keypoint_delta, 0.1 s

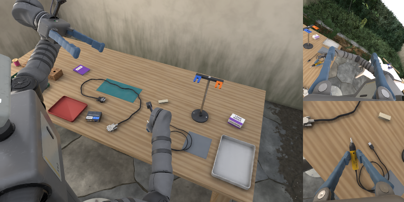R 8 899 665, -11 88 47, 81 -19 55, 20. L -201 373 586, 84 30 -45, -31 -41 -86, 124. Camera 961, 0 72 69, 100 0 0

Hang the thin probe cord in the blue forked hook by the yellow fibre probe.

R515457482511474549481479524 L500500500
